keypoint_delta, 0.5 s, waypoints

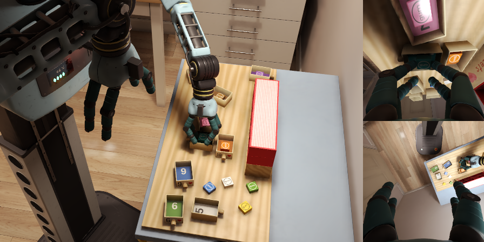R -111 561 542, 0 100 0, 53 0 85, 112, tips 19 -66 131, 19 66 131, -19 66 131, -19 -66 131. L 56 1011 839, -1 92 -40, 97 -8 -21, 25, tips 19 21 131, 19 -20 132, -19 -18 130, -19 18 130. Base. Camera 1873, 0 74 67, 100 1 0

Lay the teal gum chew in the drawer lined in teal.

R500500500500500500500500500 L499502500497501501506500499m500500500r500500500 B500500500
